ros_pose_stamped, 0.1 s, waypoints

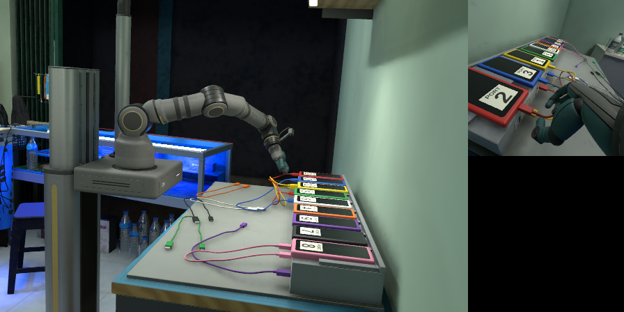R 563 224 932, 50 1 -86, -7 -100 -5, 12, tips 14 22 91, 14 57 92, 6 37 60. Base. Camera 618 -1346 1250, -16 97 -17, 98 17 6
pose: {position: {x: 0.5630, y: 0.2238, z: 0.9319}, orientation: {x: -0.965, y: 0.040, z: -0.259, w: 0.017}}
gripper: {position: 0.0122}
thumb: {thumb_x: 0.0145, thumb_y: 0.0218, thumb_z: 0.0910}
index: {index_x: 0.0143, index_y: 0.0565, index_z: 0.0916}
middle: {middle_x: 0.0055, middle_y: 0.0366, middle_z: 0.0605}
base: {forward: 0.0000, left: 0.0000, turn_left: 0.000}

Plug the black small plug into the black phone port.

pose: {position: {x: 0.5298, y: 0.1814, z: 0.9459}, orientation: {x: -0.962, y: 0.084, z: -0.259, w: 0.000}}
gripper: {position: 0.0112}
thumb: {thumb_x: 0.0143, thumb_y: 0.0221, thumb_z: 0.0900}
index: {index_x: 0.0138, index_y: 0.0564, index_z: 0.0915}
middle: {middle_x: 0.0055, middle_y: 0.0369, middle_z: 0.0623}
base: {forward: -0.0004, left: 0.0007, turn_left: 0.000}
